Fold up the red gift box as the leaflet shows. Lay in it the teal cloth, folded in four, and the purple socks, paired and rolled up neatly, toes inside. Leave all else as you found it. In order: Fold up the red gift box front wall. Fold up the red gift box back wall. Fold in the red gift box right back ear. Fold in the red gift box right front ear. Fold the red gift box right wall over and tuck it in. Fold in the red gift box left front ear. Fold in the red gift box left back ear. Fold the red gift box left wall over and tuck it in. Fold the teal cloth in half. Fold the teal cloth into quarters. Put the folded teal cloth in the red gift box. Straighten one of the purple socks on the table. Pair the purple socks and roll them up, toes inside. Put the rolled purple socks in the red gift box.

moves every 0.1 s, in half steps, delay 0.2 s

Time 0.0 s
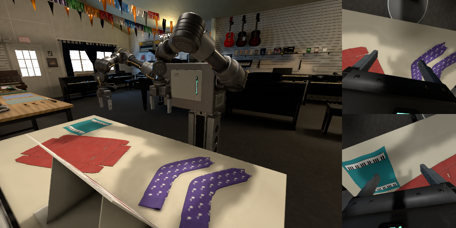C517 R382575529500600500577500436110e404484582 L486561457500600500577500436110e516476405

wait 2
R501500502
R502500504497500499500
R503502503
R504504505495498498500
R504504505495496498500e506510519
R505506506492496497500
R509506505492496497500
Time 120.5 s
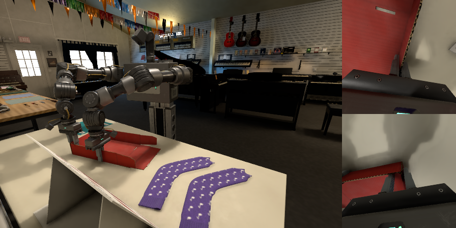C517 R370604441505600498406505535023e346511494 L413612422500600499465500406003e464518445

R489526505502500505490
R493520503503500507492
R495518502504500505493
R496516502503500503495
R496516502503500501495
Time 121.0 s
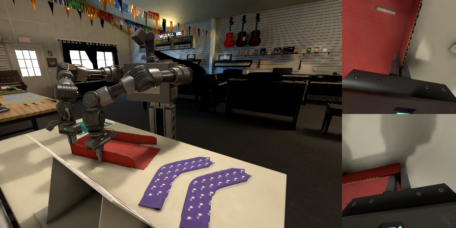C517 R369605442500600499406501535009e347511493 L413612422501600499465500406003e464517445

hold
hold
hold
hold
hold
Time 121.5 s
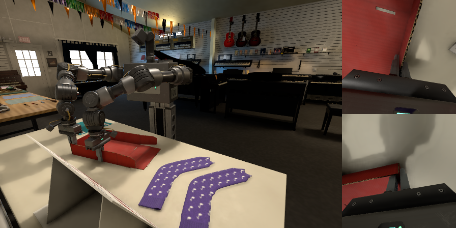C517 R369606442500600499406500535008e347511493 L413612422501600499465500406003e464517445

hold
hold
hold
R498516501502500499507
R498518501
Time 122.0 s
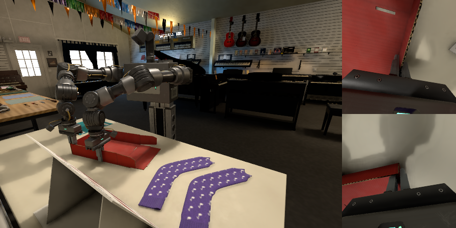C517 R369606442499600499406500535008e347511493 L413612422501600499465500406003e464517445

hold
hold
R498518501502500499507
hold
hold
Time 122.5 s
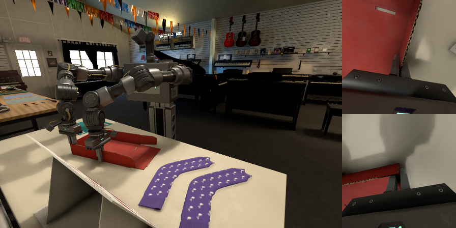C517 R369606442500600499406500535008e347511493 L413612422501600499465500406003e464517445

L499502498
hold
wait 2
L498502496500500500521
hold
hold
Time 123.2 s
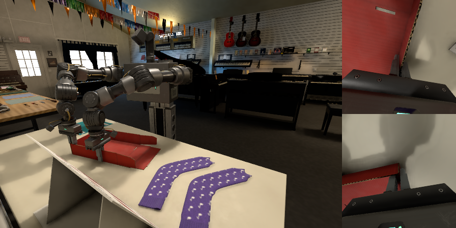C517 R369606442500600499406500535008e347511493 L413612422501600499465500406003e465517445

hold
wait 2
L497502499
L497500499
hold
hold
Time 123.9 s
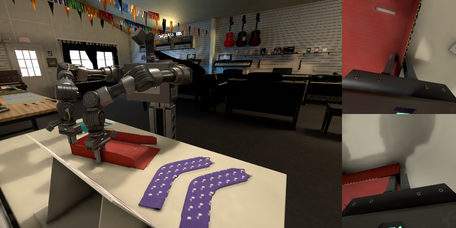C517 R369606442500600499406500535008e347511493 L413612422500600499465499406024e464517445

L497494499
L496472500
L495448502
L492432506
L486430517502500504494
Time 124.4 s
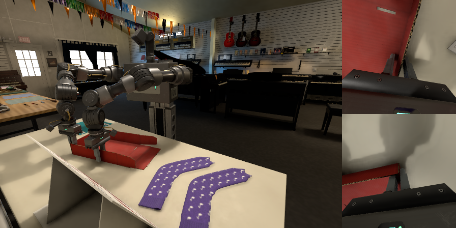C517 R369606442500600500406500535008e347511493 L412608422500600499465499406024e465513445

L475440531504500509500
L467456548506500513495
L462474561507500516500
L460486571508500518497
L461492575508500518500e516496491
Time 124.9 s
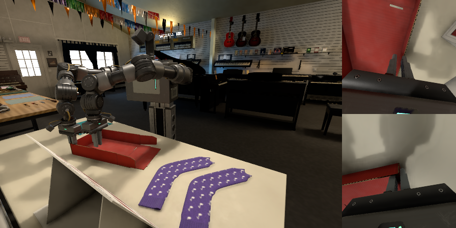C517 R369606442500600500406500535008e347511493 L407593430494600501465499406013e469504443

L460496575508500518500e508502494
L457498574508500518500
L456500573508500518497
L454502573507502516500
L452504572507502516500
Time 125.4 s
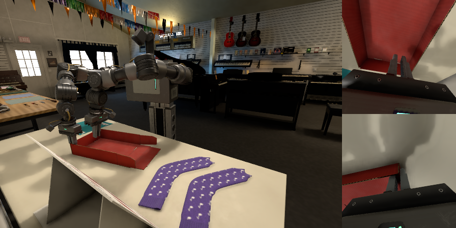C517 R369606442500600500406500535008e347511493 L397591449478597507466499406005e471506442

L451506571507500516500
L452508568507500516495
L457508561507500516500
L466514551506500517500
L478520534503500512500
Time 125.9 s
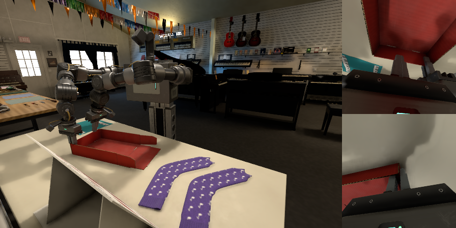C517 R369606442500600500406500535008e347511493 L385592468464592513465500406000e467513443

L488522517503500507500
L496516506
hold
hold
hold
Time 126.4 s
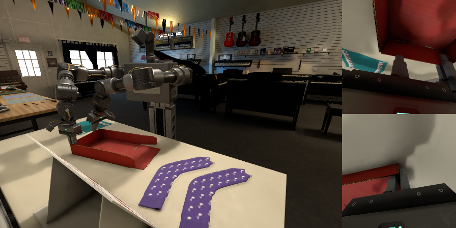C517 R369606442500600500406500535008e347511493 L382595475457589515465499406000e467518443

hold
hold
L496502495
L495502494
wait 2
L499502498
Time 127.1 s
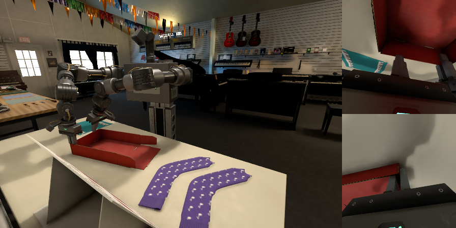C517 R369606442500600500406500535008e347511493 L381595474457589515465499406000e467518443

Le500490500
hold
hold
L499506498
L499508498
L499510498
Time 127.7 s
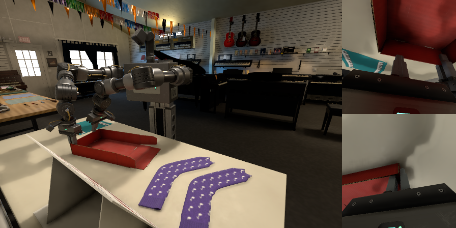C517 R369606442500600500406500535008e347511493 L381596474457589515465499406000e467517443

L497510499
L499514498
L499516498501500497500
L499520498
L499524498
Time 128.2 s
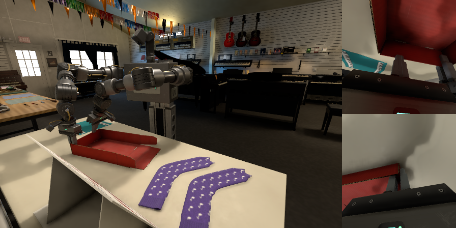C517 R369606442500600500406500535008e347511493 L381596474457589516465499406000e467518443

L499526498
L499528498
L499530498
R500516500502500499507
hold
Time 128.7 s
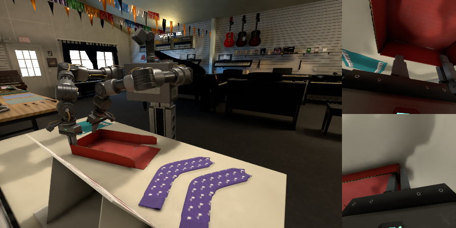C517 R369606442500600500406500535009e347512493 L381597474456588516465500406000e467518443

hold
hold
L497526499
hold
hold
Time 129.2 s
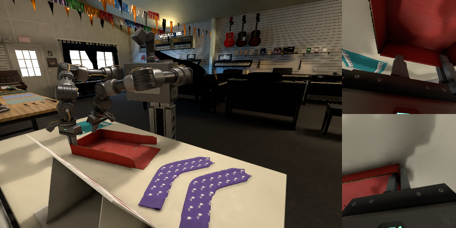C517 R369606442499600500406500535009e347512493 L381597474456588516465500406000e467519443

R498514501502500499490 L499504498
L503486497498504495500
L513476494492514493500
L529476491487526491500
L546486490484534490500
L558492487482536490500
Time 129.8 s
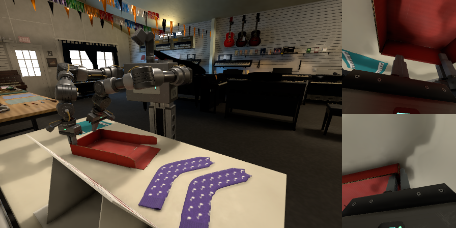C517 R369606442500600500406500535008e347512493 L383594473460591515459498409000e467513443

L566494486482534490500
L570496486482534489500e523458492
L573498487483536488500e522458495
L570500490484536490500
L572502494486536489500
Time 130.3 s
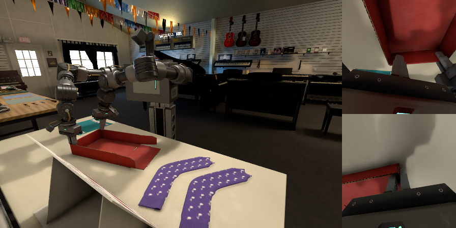C517 R369606442500600500406500535008e347512493 L399591471473596511433489426000e473503441

L573502496489536490500
L573504497493538490500
L575504497493538490500
L577504500493538490500e526474495
L578502502491538491500
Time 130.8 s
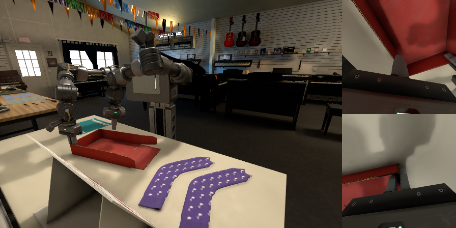C517 R369606442500600500406500535008e347512493 L420592470485599508411490456000e480497438

L580504503491538491500
L580504503492538488500
L580504503492540488500
L578504502493540490500
L578506502494538492500
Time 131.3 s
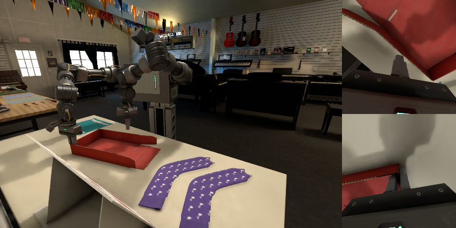C517 R369606442500600500406500535008e347512493 L439592471494600504401495486000e487492437

L580508501494538492500
L582516502496538495500e529500491
L580524503499538498500
L558538502502532499500
L533548500501526497500
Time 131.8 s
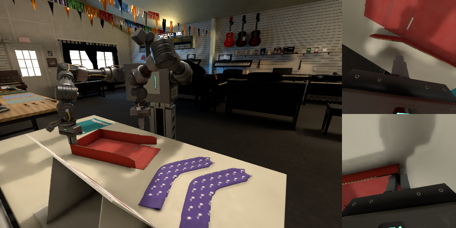C517 R369606442500600500406500535008e347512493 L460594472500600500402500521000e495491434

L513552499499514498500
L502544499
L497528499
hold
hold
